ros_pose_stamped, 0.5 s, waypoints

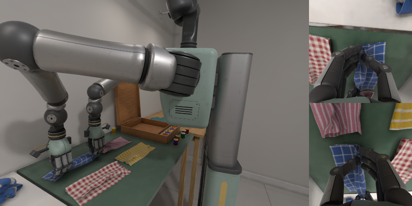R 482 6 43, 0 0 -100, -97 24 0, 0, tips 0 -9 145, 23 5 147, 0 8 146, -23 6 146. L 528 179 38, -1 0 -100, 97 -23 0, 0, tips 0 10 144, 23 -5 146, 0 -8 145, -23 -3 146. Base. Camera 40 648 437, 21 -96 -16, -97 -22 5
right_pose: {position: {x: 0.4820, y: 0.0059, z: 0.0434}, orientation: {x: -0.616, y: 0.788, z: -0.002, w: 0.001}}
right_gripper: {position: 0.0000}
right_thumb: {thumb_x: 0.0000, thumb_y: -0.0094, thumb_z: 0.1446}
right_index: {index_x: 0.0230, index_y: 0.0053, index_z: 0.1466}
right_middle: {middle_x: 0.0000, middle_y: 0.0082, middle_z: 0.1459}
right_ring: {ring_x: -0.0230, ring_y: 0.0059, ring_z: 0.1460}
left_pose: {position: {x: 0.5283, y: 0.1793, z: 0.0383}, orientation: {x: -0.785, y: -0.619, z: 0.004, w: 0.000}}
left_gripper: {position: 0.0000}
left_thumb: {thumb_x: 0.0000, thumb_y: 0.0097, thumb_z: 0.1441}
left_index: {index_x: 0.0230, index_y: -0.0046, index_z: 0.1465}
left_middle: {middle_x: 0.0000, middle_y: -0.0078, middle_z: 0.1450}
left_ring: {ring_x: -0.0230, ring_y: -0.0032, ring_z: 0.1464}
base: {forward: 0.0000, left: 0.0000, turn_left: 0.000}

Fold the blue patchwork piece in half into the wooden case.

right_pose: {position: {x: 0.4689, y: 0.0097, z: 0.0273}, orientation: {x: -0.616, y: 0.788, z: 0.001, w: 0.004}}
right_thumb: {thumb_x: 0.0000, thumb_y: -0.0061, thumb_z: 0.1435}
right_index: {index_x: 0.0230, index_y: 0.0048, index_z: 0.1459}
right_middle: {middle_x: 0.0000, middle_y: 0.0010, middle_z: 0.1427}
right_ring: {ring_x: -0.0230, ring_y: 0.0059, ring_z: 0.1459}
left_pose: {position: {x: 0.5149, y: 0.1833, z: 0.0257}, orientation: {x: -0.785, y: -0.619, z: 0.004, w: 0.000}}
left_thumb: {thumb_x: 0.0000, thumb_y: 0.0064, thumb_z: 0.1431}
left_index: {index_x: 0.0230, index_y: -0.0038, index_z: 0.1457}
left_middle: {middle_x: 0.0000, middle_y: -0.0010, middle_z: 0.1416}
left_ring: {ring_x: -0.0230, ring_y: -0.0024, ring_z: 0.1457}
base: {forward: -0.0001, left: 0.0001, turn_left: 0.000}
